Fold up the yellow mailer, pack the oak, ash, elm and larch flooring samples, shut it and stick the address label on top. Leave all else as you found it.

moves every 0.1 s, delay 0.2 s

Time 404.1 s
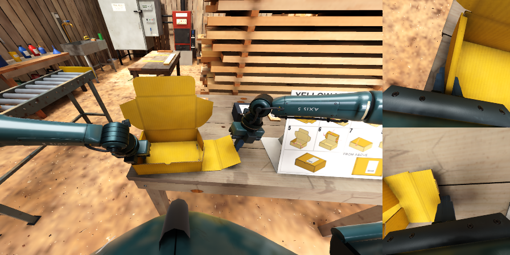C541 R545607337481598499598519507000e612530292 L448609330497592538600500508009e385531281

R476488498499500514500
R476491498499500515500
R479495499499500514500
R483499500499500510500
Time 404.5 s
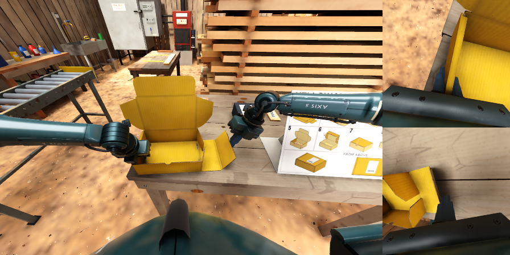C541 R536601336461592498592539506000e614533291 L449609330498592538600499508009e386531281

R484504499
R493512500500500500500
R502518500500500497500
R505520501500500496500e496501504
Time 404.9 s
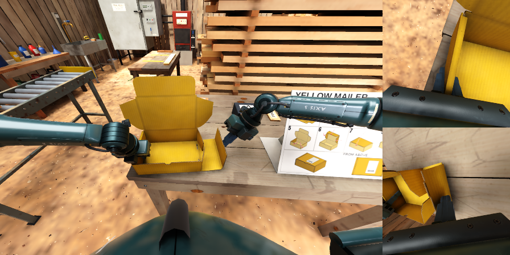C541 R530602336452587497587549506000e613535292 L449609330498592538600499508009e386531281

R504519500500500496500
R499508500500500497500
R493496500
R489487500
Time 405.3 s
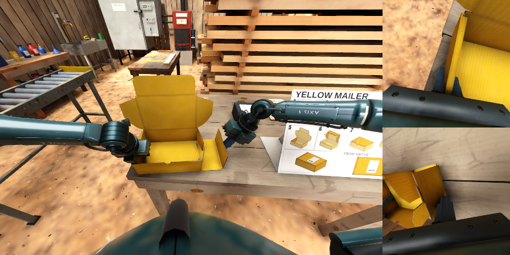C541 R532607336456590497589544506000e612535293 L448609330497592538600499508009e385531281

R487483499
R485482499
R483481499500499500512
R482482499
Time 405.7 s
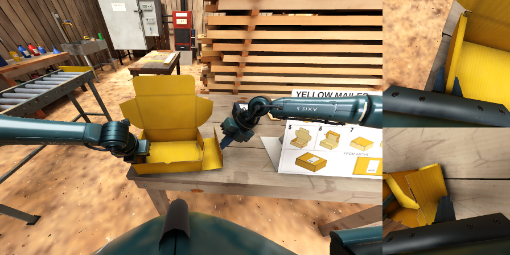C541 R528601336456590497590544506000e610532295 L448609330497592538600499508009e385531281

R480483498500500500526
R477485499500500500500
R477488499500500499523e482488513
R476491499500500498500
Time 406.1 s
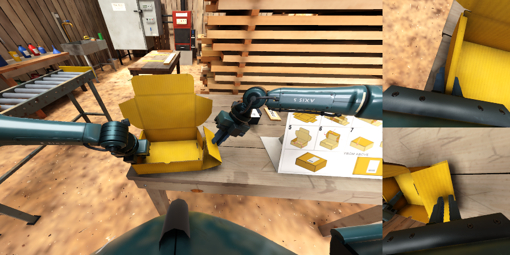C541 R521594335457590497590543506021e606529298 L448609330498592538600499508009e385531281

R475495499500500497518
R477499499500500496500
R479501499501500494500
R484506499501500491500
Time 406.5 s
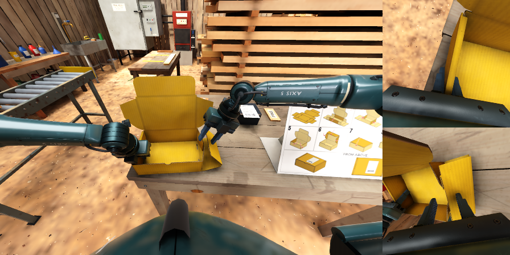C541 R511592334460592497591540506052e597525304 L449609330497592538600499508009e386531281

R489512500501500489500
R495517500500500486500
R499520500500500483500
R503516500501500482500
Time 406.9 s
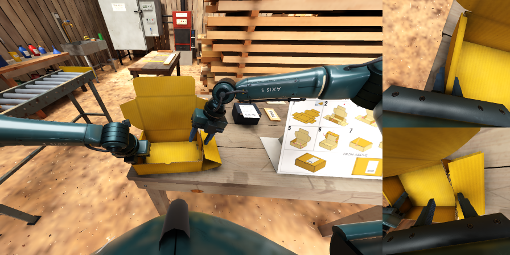C541 R505594334474596499596526507052e585522309 L448610330497592538600499508009e386531281

R505513501503500483478
R503512501506500489500e478490503
R500511501511500496460e489491500
R500509500513500500467e498492498
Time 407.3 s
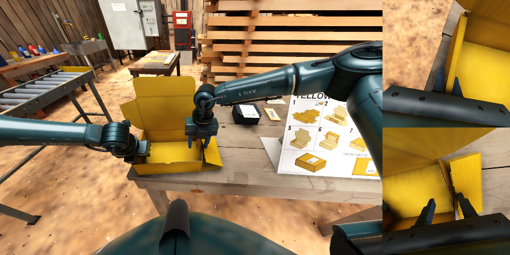C541 R506601334498600502600501507046e573519312 L449609330498592538600499508009e386531281

R502507500513500501500
R503504500513500502500
R503502501513500502500
R502500501513500501500
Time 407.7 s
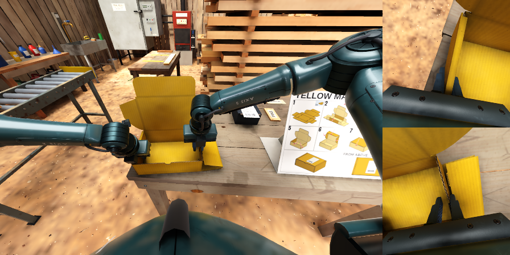C541 R507604334499598520600499507010e573515311 L449609330498592538600499508009e386531281

R503499501513500500500
R502498500513500501500
R502498500512500501500
R501497501508500500500
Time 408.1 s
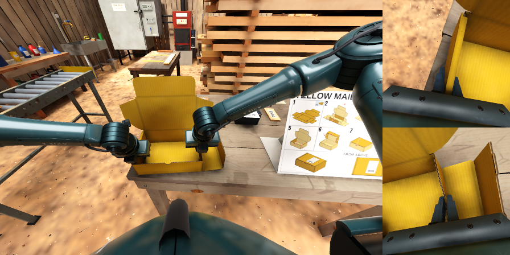C541 R508604334497591541600500507006e573513310 L449609330498592538600499508009e386531281

R500499501
R500508501
R500516500
R500519500
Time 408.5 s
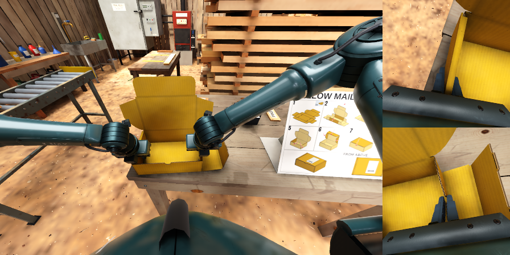C541 R508603334497588547600500507006e572513310 L449609330498592538600499508009e386531281

R500518501
R501516500e496509504
R501514500e497506503
R501515499
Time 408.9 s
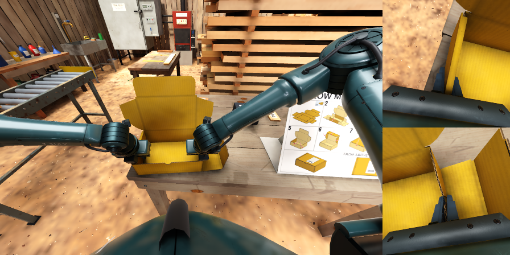C541 R508610335497588547600500507006e570517312 L449610330498592538600499508009e386531281

R502517499500500500505
hold
R503517499500500500500e503517504
hold
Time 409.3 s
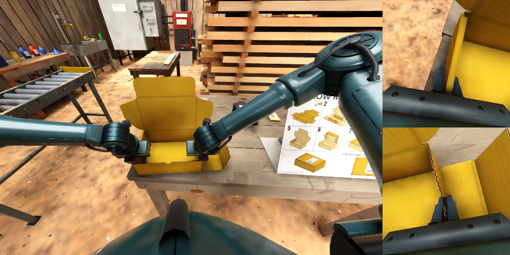C541 R508611335496588547600500507008e570518313 L449610331498592538600499508009e386531282

hold
hold
R504518499
R505519499501500499503
R505521499501500499503
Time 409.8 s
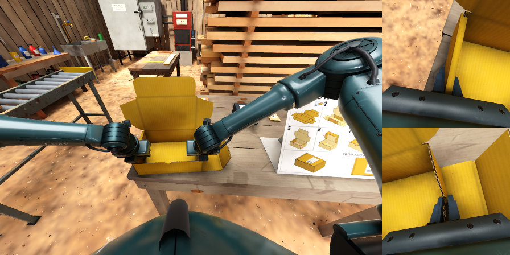C541 R508611335496588547600501507010e572519313 L449610331498592538600499508009e386531282

R506522499501500499503
R506522499500500499503
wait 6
R506516499
R506509499
R506502499
R505497499
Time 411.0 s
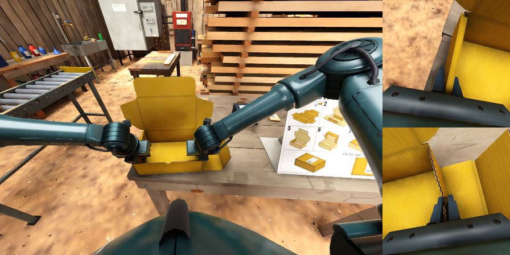C541 R508611335496589546600501507012e572519313 L449610331498592538600499508009e386531282

R502496500
hold
hold
hold
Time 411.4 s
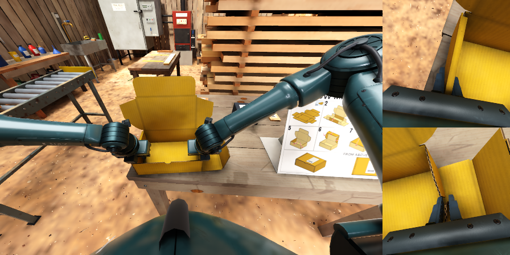C541 R509609334497589546600500507013e573518312 L449609330498592538600499508009e386531281

hold
hold
R500501500500500500496
hold
hold
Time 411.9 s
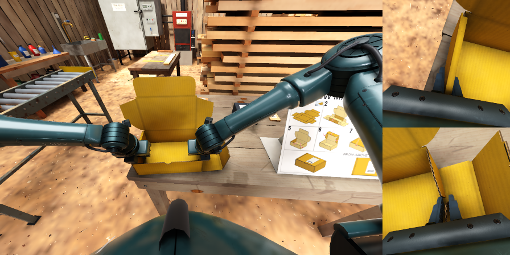C541 R509609334497588547600500507013e573518312 L449610330498592538600499508009e386531281

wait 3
R500504501
R500511501
R500516501
R500520499
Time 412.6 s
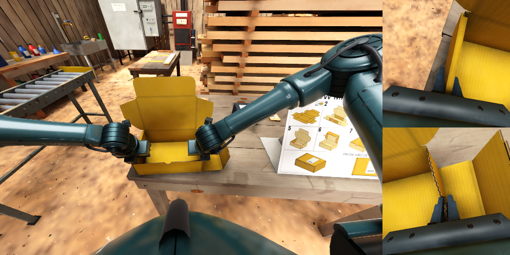C541 R509610334497588547600500507009e573519312 L449610330498592538600499508009e386531281

R500522499
R501523499
R501523499500500500503
hold
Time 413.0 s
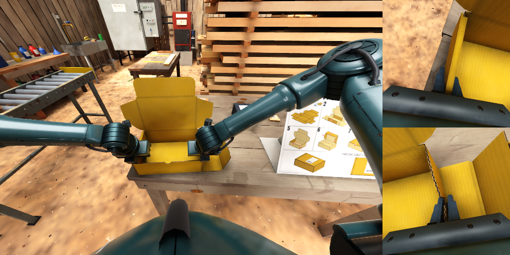C541 R509611335496588547600501507009e573520313 L449610331498592538600499508009e386531282

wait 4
R497505500499500499503
R495486501498500499503
R493468502496500500500
R495456502492500500497
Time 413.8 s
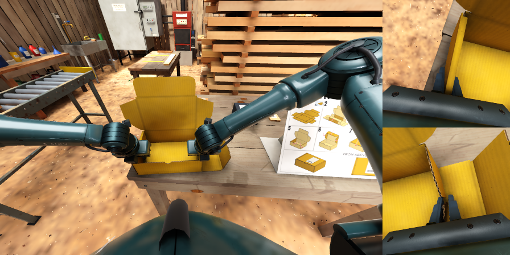C541 R508607334497590544600500507012e572518312 L449609330498592538600499508009e386531281

R498458501488499502500
R501462500486498504488
R514475501485498507500e532498487
R527488502484498508500
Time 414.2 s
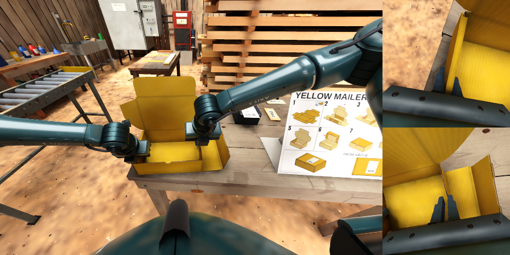C541 R507592335494595530600504508000e579510307 L449610330498592538600499508009e386531281

R535496502484499508500
R536497502485499508500
R538498503488499508500
R540501503491498510500
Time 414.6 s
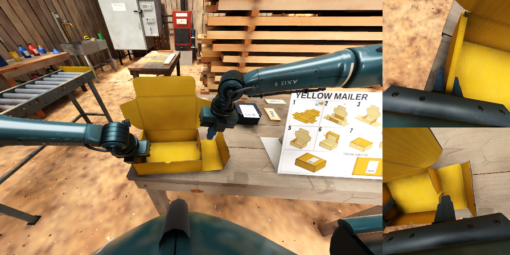C541 R522587336481598505598519507000e596515301 L449609330498592538600499508009e386531281

R542505503494499512500e539521473
R540512503497500513500e536522471
R525527503499500513500e526526479
R507541501500500513500e513527491
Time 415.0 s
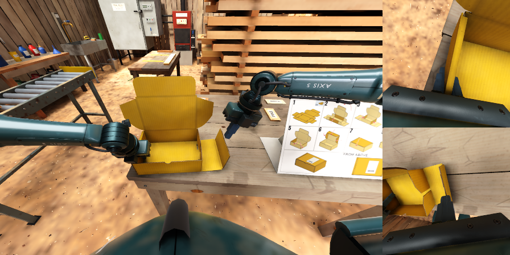C541 R539591337464593498593536506000e613524290 L449609330498592538600499508009e386531281

R489547500500500511500e500522504
R481542500499500508500e493518511
R485526500500500504500e494513509
hold
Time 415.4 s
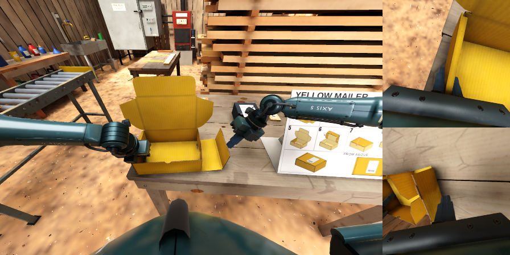C541 R535608336451587496587549506000e614534290 L449609330498592538600499508009e386531281

R499501500
hold
R499501500
R496503499500500496500
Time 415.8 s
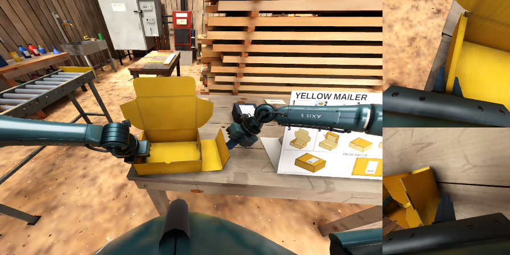C541 R534610336450587497587550506000e614536291 L449610330498592538600499508009e386531281

R494506498500500491500
R493506499500500488500
R495506500501501488500
R494503500501500493500
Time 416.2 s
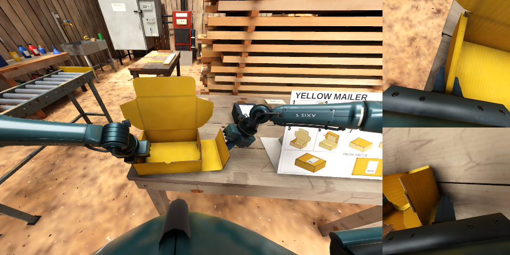C541 R532611336460592497591540506000e610534295 L449610330498592538600499508009e386531281

R493501499500500498500
R493496500499500502500
R491491499499500504500
R490486499500500506500
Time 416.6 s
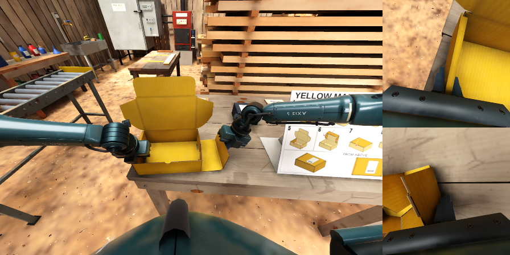C541 R530611336466594498594535506000e607532298 L448610330497592538600500508009e385531281

R488485499500499508500
R484484499499499509500
R481486498499500509512e501499499
R477489498499500509500e498500502
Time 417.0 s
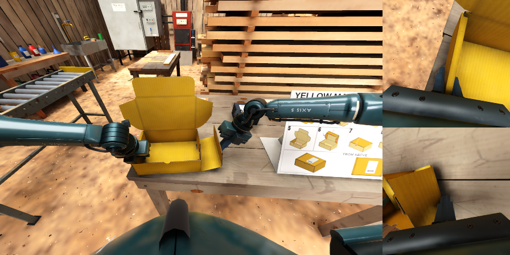C541 R528605336458591497591542506000e609532296 L448610330497592538600500508009e385531281

R480492498499500508525e498501502
R481496498499500507500
R483500499499500506517
R486497500500500506500
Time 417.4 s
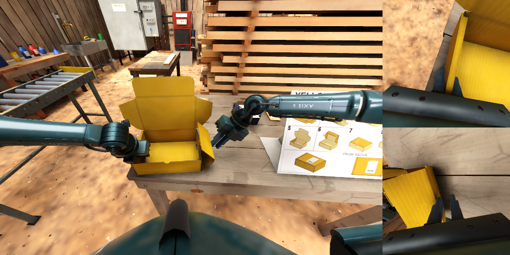C541 R520600335449586496586552505025e608531297 L448609330497592538600500508009e385531281

R488498500500500505500
R488499500500500503500
R489500500
hold
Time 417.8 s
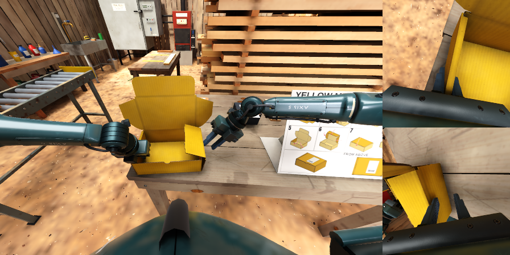C541 R515600334443582496582557505034e607533298 L448609330497592538600500508009e386531281

hold
hold
R499495501500500502500
R500490501500500504500
R499488501500500504500
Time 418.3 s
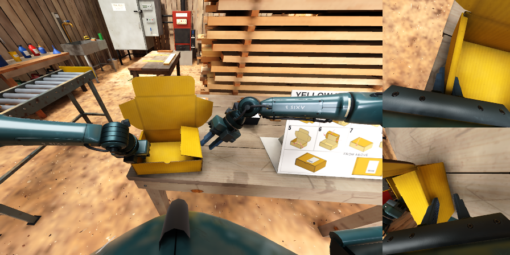C541 R514599334443582496582557505034e606533298 L448609330497592538600500508009e385531281

R496489500500500503500
R491492500500500500500
R487495499500500497512
R483497498500499491500
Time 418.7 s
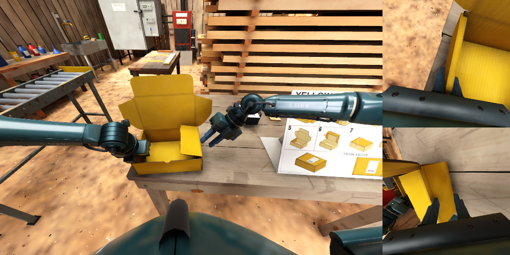C541 R513595335440580496579560505033e607532298 L449609330499592539600498508009e385531280

R480500496500499487520
R477501495500499484500e462474521 L506504502501501501505
R475503494501498483500e457474521
R475505494501498485500e456478519 L511504502501501502500
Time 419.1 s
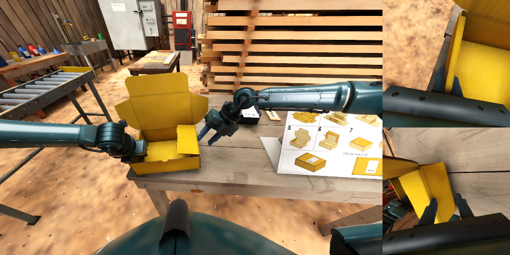C541 R511594336453588497588547505044e598525303 L446609330500592539600497508010e383531278

R475508493500498487500
R477511494500499487500 L515504502501502500490
R480514494500498487500 L517504502501502499495
R483519495500498487500
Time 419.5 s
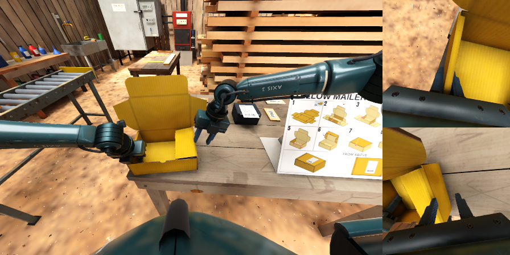C541 R509595336478598499597522505039e584516308 L444610330496592538600500509013e383531279

R499501502500500500500 L499502502500500500500
R500502502499500505500
R497505502500500503492
hold
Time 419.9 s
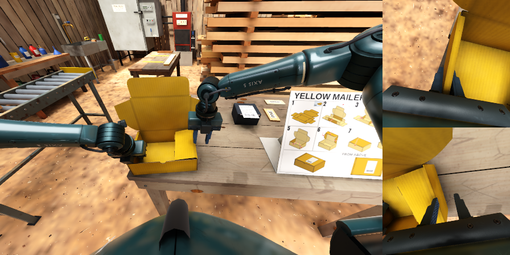C541 R509593336488599501599512504051e581514308 L443609330496593537600501510010e383531278

hold
R503507500499500499500 L503502501501500500497
hold
R502507499499500499503 L503502501
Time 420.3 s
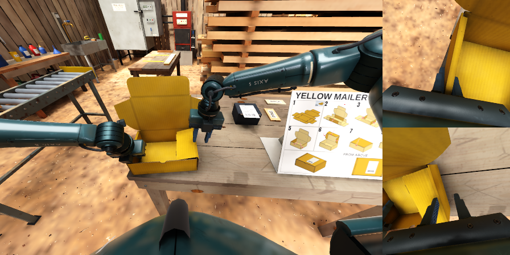C541 R508593336487599501599513505036e581514308 L444610330496593538600501510010e383531279

R502508500499498505500
R502509500498496512500
R502510500497497516500
R501510499497499517500
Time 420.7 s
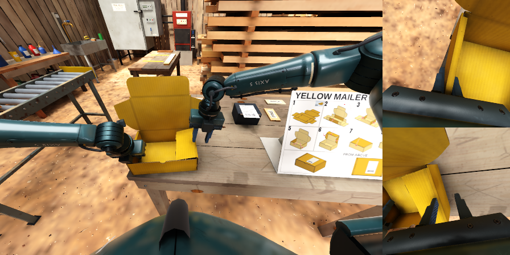C541 R508594336478597499597522507039e586517308 L444610330496593538600501510009e383531278

R500508498498500518500
R500506498498500518507
R500504498498500515500
R499501498499500512509e513512493
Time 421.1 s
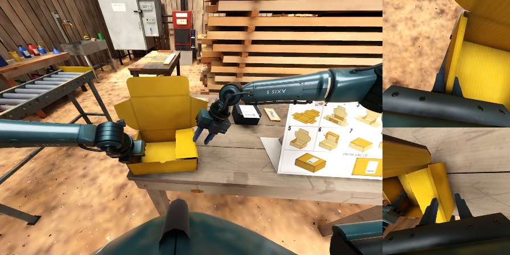C541 R508595336455589496589545507039e598527304 L444609330496593538600501510009e383531278

R494500498
R490500499500499499500
R487501499500499491500
R487502499501500485500
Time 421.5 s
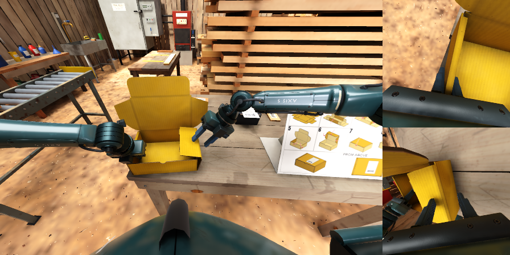C541 R506595335443582495582557507051e600530303 L444610330496593538600501510009e383531279

R489504499501500481500
R492506500501500479500
R496510500502500478500
R499514500502500479500
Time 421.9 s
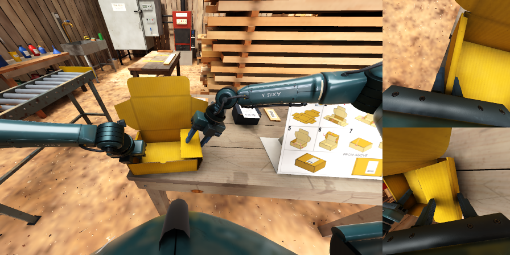C541 R501596334467594496594534508051e585521309 L444610330496593538600501510009e383531279

R503516500502500480500
R506516501501500481500e463490505
R506514501500500486500e473494503
R504508501500500493500e488500502
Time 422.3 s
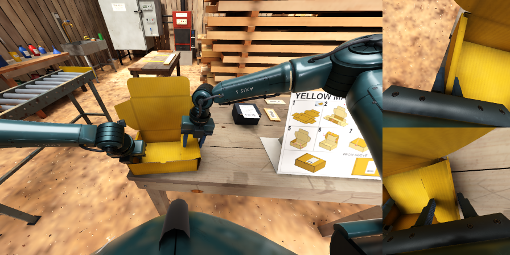C541 R501601335495600499599505509052e569516312 L444610330496592538600501510009e384531279

hold
hold
R499502500506501501478
R497503501512501502460
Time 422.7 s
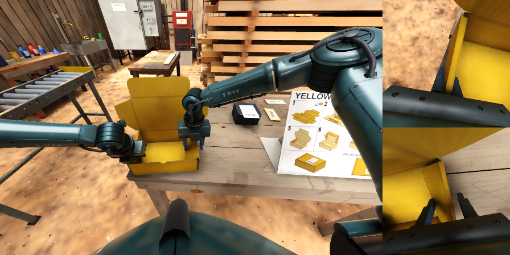C541 R502603335501600499600499509052e566516313 L444610330496592538600501510009e383531279

R499504501514500502460
R502504501513500501466
R504503500513500501500
R504502500513500501500
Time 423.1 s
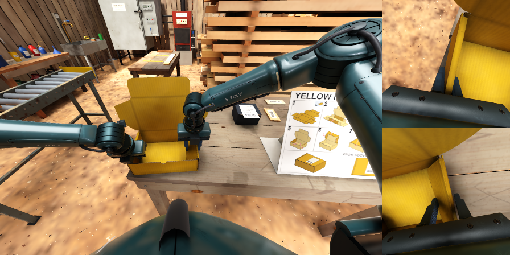C541 R501604335498599515600500508029e565512311 L444610330496592538600500510009e384531279

R501501499513500501500e499494498
R501499499513500501500e501501500
R501498500513500501500 L500502501500500500500
R501497501512500501496
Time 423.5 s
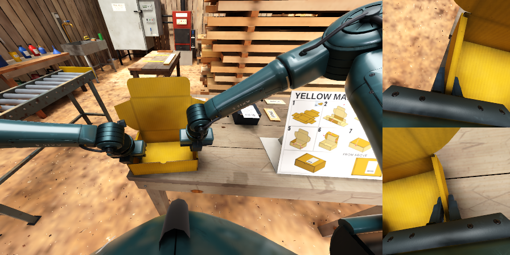C541 R503604335497593536600500508011e565509310 L444610330496592538600500509009e383531279

R501497501508500501500
L500502501
R501506500
R500515500
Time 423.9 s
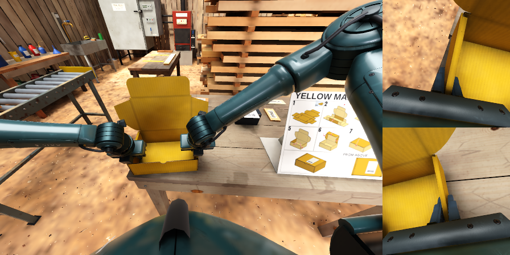C541 R503604335495588546600501508010e565508310 L444610330497593538600500509009e383531278

R500519500
R500525500e498522508
R500526500e502526509
R500526500498500500503e503527509
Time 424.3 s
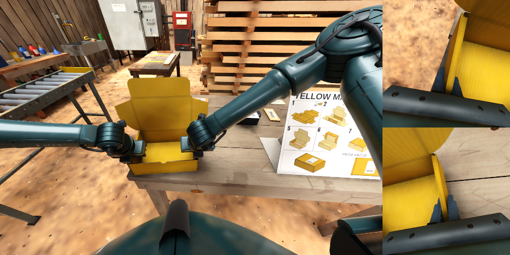C541 R503608335496587549600500508010e564512312 L444610331496593538600500509009e383531279

R501524500498500500497
R501524500
R502523501
R502523501
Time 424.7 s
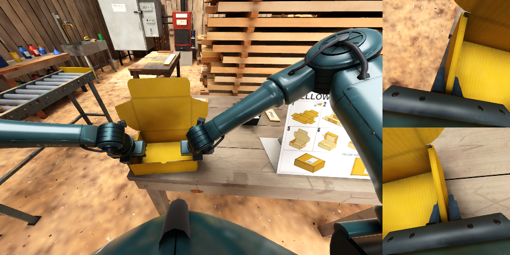C541 R503611335496588546600500508010e565517313 L444610331496593538600500510009e383532280

hold
hold
hold
R502522502501500501503
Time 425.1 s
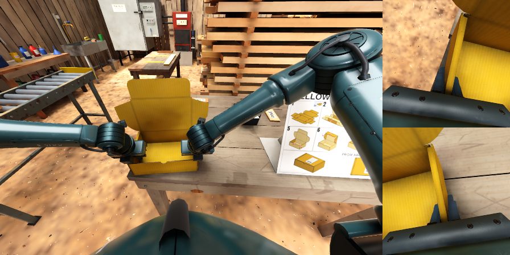C541 R503611335496589546600500508009e565517314 L444610331496593538600500510009e384531280

R501515501501500500540 L500501502500500500540
R501502501501500500540 L500498501500500500540
R501482500498500500540 L500496501501500500540
R501459497491500499532 L500495501501501500538
